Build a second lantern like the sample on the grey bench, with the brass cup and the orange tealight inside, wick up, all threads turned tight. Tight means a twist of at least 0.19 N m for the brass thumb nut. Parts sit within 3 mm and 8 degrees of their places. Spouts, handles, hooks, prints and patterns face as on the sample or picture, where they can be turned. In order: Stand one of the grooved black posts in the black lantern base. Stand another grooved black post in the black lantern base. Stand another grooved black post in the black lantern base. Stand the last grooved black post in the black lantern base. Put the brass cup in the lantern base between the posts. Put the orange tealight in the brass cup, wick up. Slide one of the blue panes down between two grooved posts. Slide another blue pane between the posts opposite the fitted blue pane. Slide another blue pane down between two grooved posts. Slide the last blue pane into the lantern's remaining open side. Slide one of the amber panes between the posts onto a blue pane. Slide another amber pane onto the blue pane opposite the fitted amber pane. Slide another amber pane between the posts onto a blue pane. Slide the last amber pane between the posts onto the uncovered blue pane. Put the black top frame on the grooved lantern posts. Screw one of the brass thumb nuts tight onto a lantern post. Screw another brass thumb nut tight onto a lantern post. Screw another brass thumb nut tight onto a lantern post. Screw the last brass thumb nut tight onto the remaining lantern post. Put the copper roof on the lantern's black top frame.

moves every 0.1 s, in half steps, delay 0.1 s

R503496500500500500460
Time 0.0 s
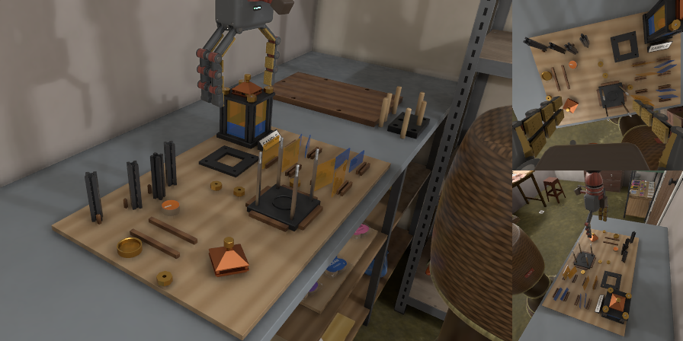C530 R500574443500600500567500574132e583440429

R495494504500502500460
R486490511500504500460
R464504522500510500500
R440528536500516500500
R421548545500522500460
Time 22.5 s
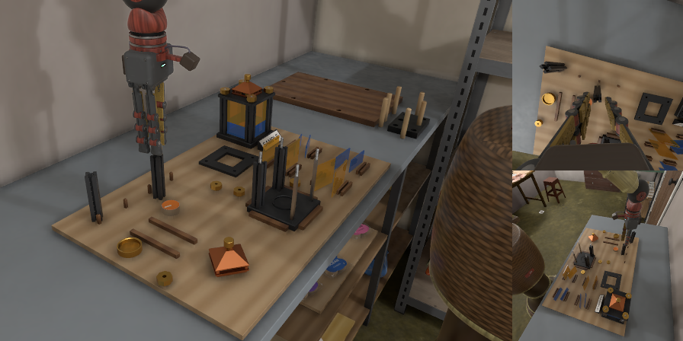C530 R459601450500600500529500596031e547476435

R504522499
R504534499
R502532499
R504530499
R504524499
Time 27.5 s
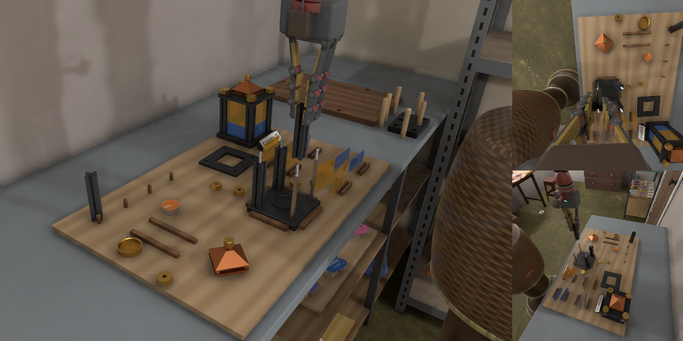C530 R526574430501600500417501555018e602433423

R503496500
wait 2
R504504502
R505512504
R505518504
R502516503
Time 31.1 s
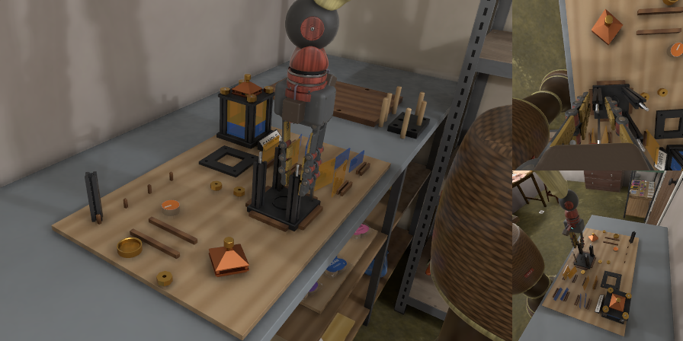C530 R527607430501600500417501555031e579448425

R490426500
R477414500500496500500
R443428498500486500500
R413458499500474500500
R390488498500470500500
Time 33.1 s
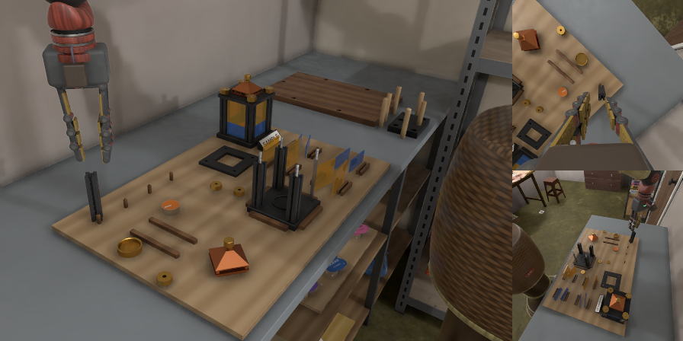C530 R433598430502600500403502477031e533498424

R502520499
R506502501500500503500
hold
hold
hold
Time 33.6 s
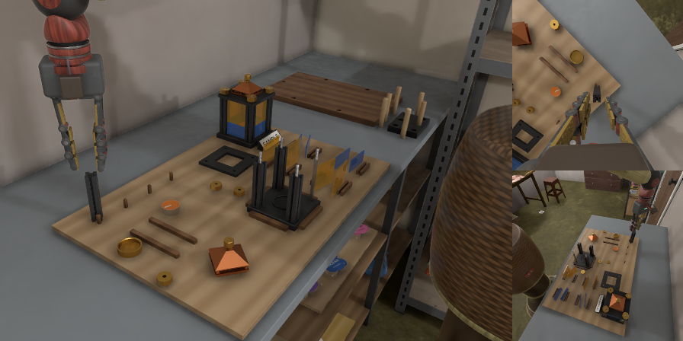C530 R432601430500600500403500477031e533499424

R504498499
hold
R509496498
hold
hold
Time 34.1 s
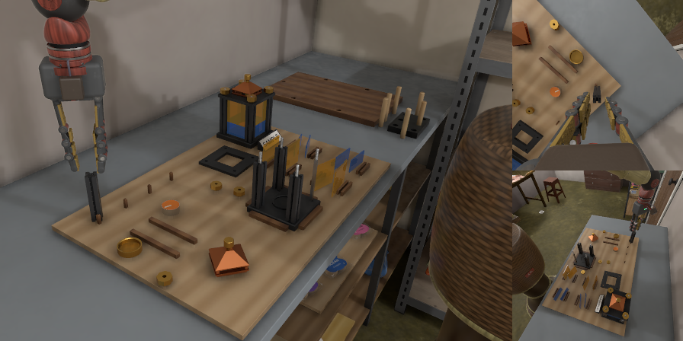C530 R433602430500600500403500477031e533499424

hold
R506510501500502500500
R506522501
R506532501
R503530500
R506530501
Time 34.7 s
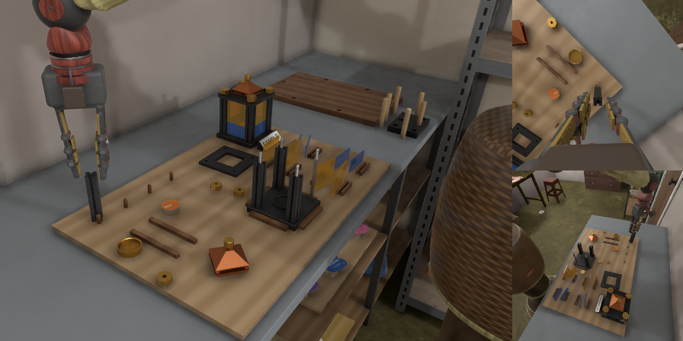C530 R433607430501600500403501478031e532502424

R507524500
R506512501
R504502499
hold
R504496499498502501479
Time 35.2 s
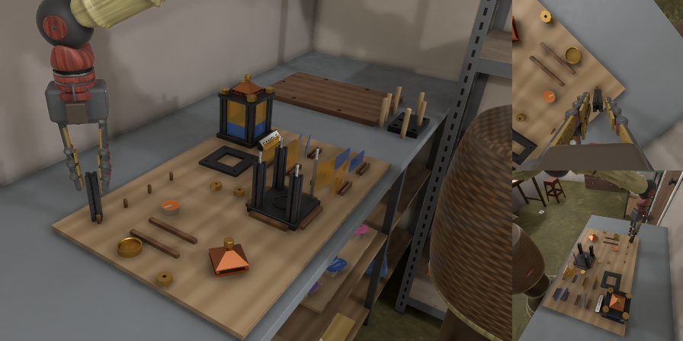C530 R433612430500600500403501478031e532505424

hold
R506496501500500500500
hold
R504494499
hold
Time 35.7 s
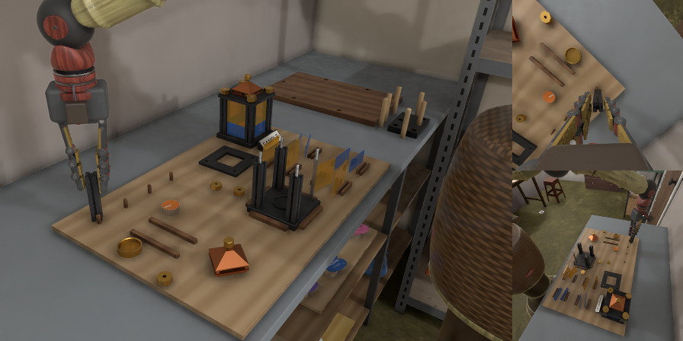C530 R433612430500600500402500478019e532505424

hold
hold
hold
hold
R504492499
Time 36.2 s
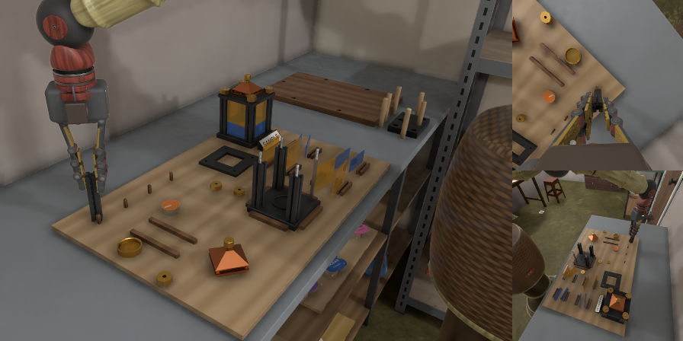C530 R433612430501600500402501478018e532504424

R504476499
R506454501
R507424502
R514404502
R536398505500496500500
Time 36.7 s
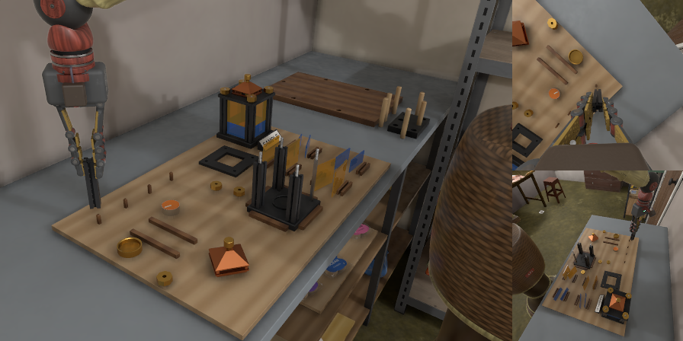C530 R434599430500600500402500478018e534495424

R559408508500490500500
R584428514500482500500
R598448516499478498500
R607464518500476497500
R609472517500476497500
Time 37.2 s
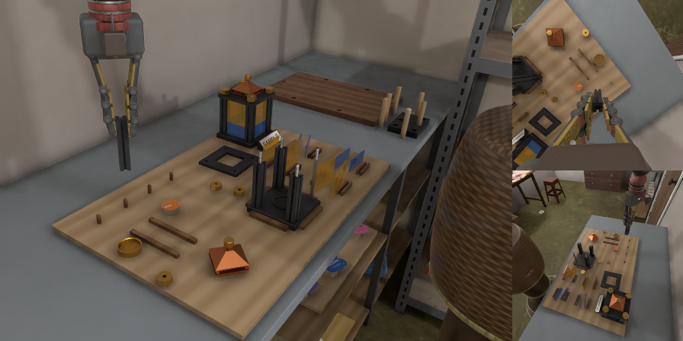C530 R454583433499600500407499464018e550468426

R612476518500476497500
R612476518500478497500
R610474519502478499500
R610474519500476500500
R612476518499476498500
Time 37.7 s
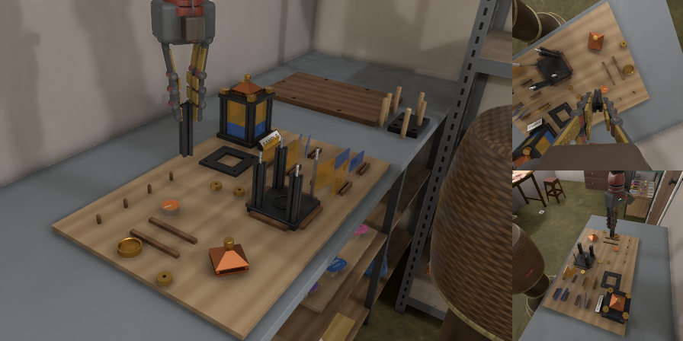C530 R481578437499600500416499445018e570450427

R612476518500478497500
R609476517500478497500
R609476517500476497500
R610476519500476497500
R612476518500478497500
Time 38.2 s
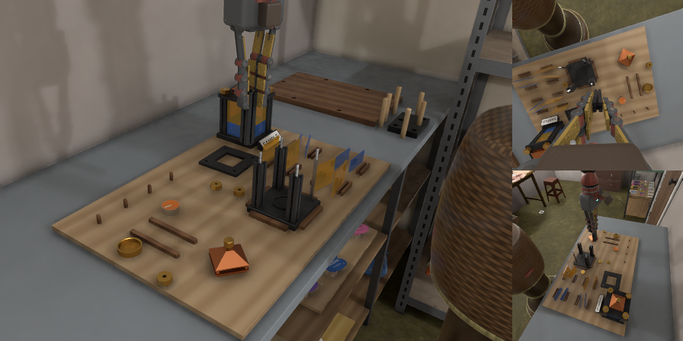C530 R509572442499600500429500430018e591437428

R612474518500478497500
R609476517500478500500
R601490516500478500500
R587506514500480497500
R553522510
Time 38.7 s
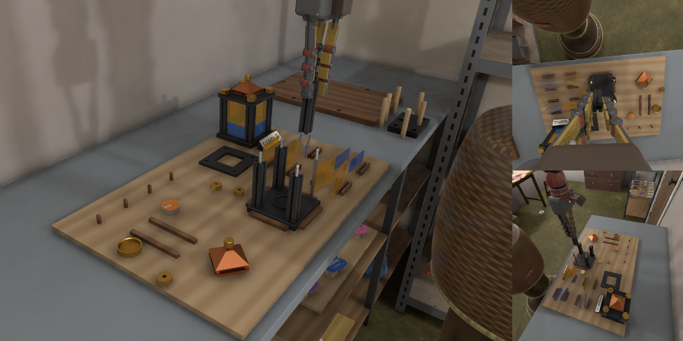C530 R535570446499600500444499417018e610430427

R521528504
R504520502
R503506500
hold
hold
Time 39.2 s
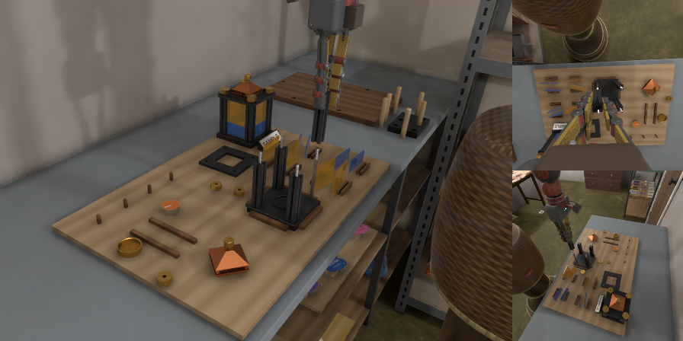C530 R538574446501600500445501417018e609431427

hold
hold
R498496501
R498496501
hold
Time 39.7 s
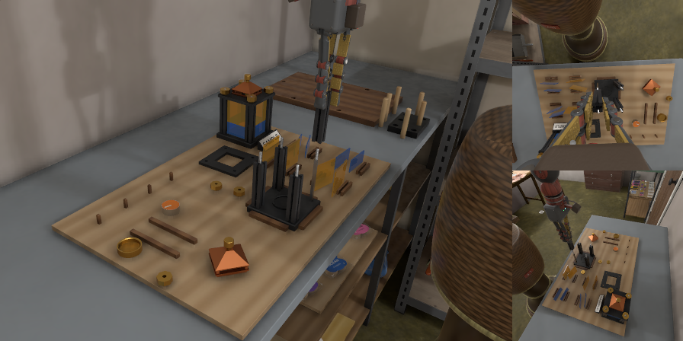C530 R537574446501600500445500417018e609431427

R503496500
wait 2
R503506500
R503514500500500497500
R503518500
R501516502
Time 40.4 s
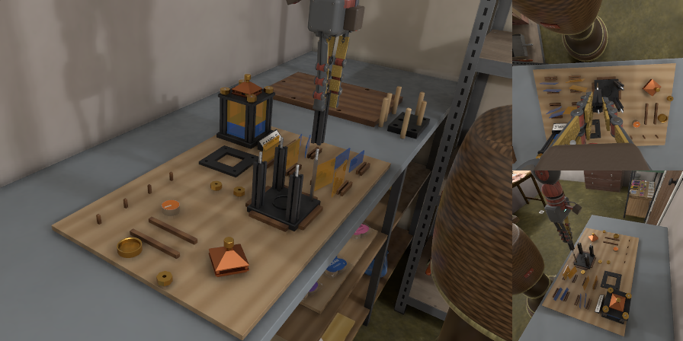C530 R537576446502600500445501417018e606432428

R503518500
R504522499
R504534499
R507556500
R507576500
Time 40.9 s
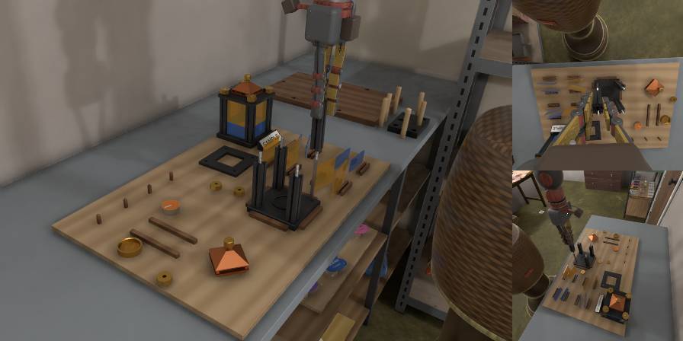C530 R536581447501600501445501417019e602434429

R512592499
R516602495
R506588498
R501564502
R501544502
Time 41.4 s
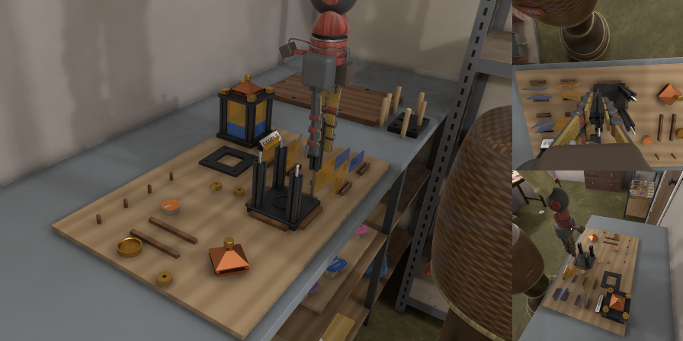C530 R537602446502600500445501417018e588445433

R501526502
R501518502
hold
hold
hold
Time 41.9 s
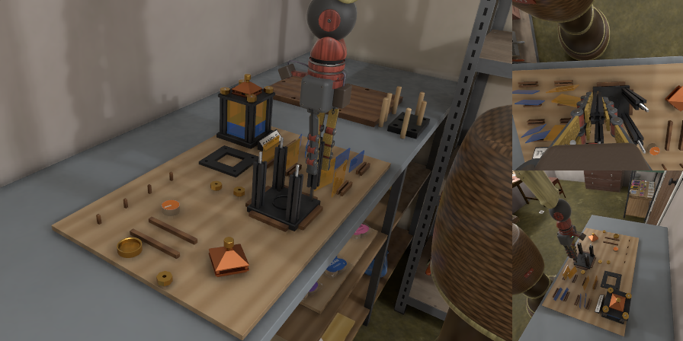C530 R537609446502600500445501417018e584447434

R501496502500500500513
hold
hold
hold
R503496500
hold
